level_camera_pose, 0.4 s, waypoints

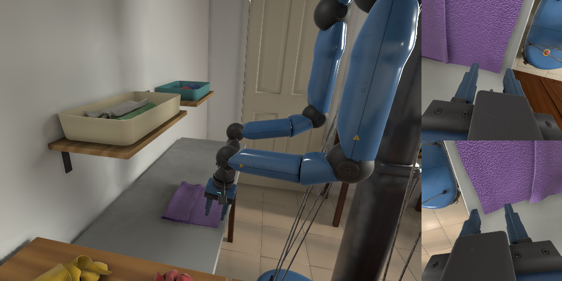R 68 525 910, -17 98 -3, -96 -16 21, 43. L 29 526 695, -14 98 11, 96 16 -21, 44. Base. Camera 577, 1 35 94, 100 -2 0
R517631477483598497404484521043 L507632424486598511596516479044 B500500500

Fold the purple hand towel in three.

R518640477493600496403494522043 L508640424496600506598505479044
